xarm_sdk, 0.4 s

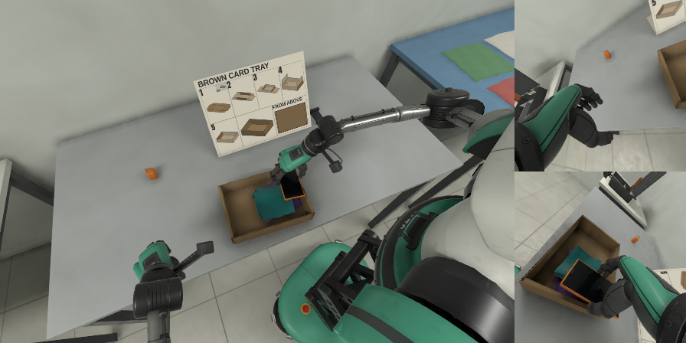R 415 -46 898, 0 0 -100, 51 86 0, 62, tips 15 10 125, 23 88 126, 6 87 125, -10 43 56, -22 42 51. L 431 377 981, -1 0 -100, -100 1 1, 60, tips 15 -9 124, 21 -84 125, 4 -84 125, -13 -85 122, -28 -87 109. Base. Camera 189 286 1601, 39 -33 -86, -69 -72 -4
right.set_servo_cartesian([415.0, -46.3, 898.3, -180.0, 0.0, 149.1])
right.set_gripper_position(552)
right.move_thumb(15.1, 10.0, 124.7)
right.move_index(23.1, 87.6, 125.9)
right.move_middle(6.0, 87.2, 125.4)
right.move_ring(-9.8, 42.8, 56.2)
right.move_little(-21.9, 42.0, 50.9)
left.set_servo_cartesian([430.6, 377.4, 980.7, 179.5, -0.1, -90.7])
left.set_gripper_position(530)
left.move_thumb(14.7, -9.0, 124.2)
left.move_index(21.0, -84.0, 125.2)
left.move_middle(4.2, -83.8, 124.9)
left.move_ring(-12.7, -84.6, 121.7)
left.move_little(-27.8, -87.3, 109.3)
base.move(0.0, 0.0, 0.0)

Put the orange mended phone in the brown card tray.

right.set_servo_cartesian([435.1, 10.0, 900.2, -180.5, 0.0, 150.9])
right.set_gripper_position(423)
right.move_thumb(16.5, 36.0, 120.7)
right.move_index(22.5, 75.6, 125.7)
right.move_middle(6.4, 73.3, 123.3)
right.move_ring(-9.9, 43.0, 56.1)
right.move_little(-21.5, 42.1, 50.8)
left.set_servo_cartesian([430.6, 377.4, 980.6, 179.6, -0.1, -90.7])
left.set_gripper_position(533)
left.move_thumb(14.7, -8.9, 124.1)
left.move_index(20.9, -84.7, 125.2)
left.move_middle(4.2, -84.0, 124.9)
left.move_ring(-12.7, -85.3, 121.7)
left.move_little(-27.7, -87.3, 109.3)
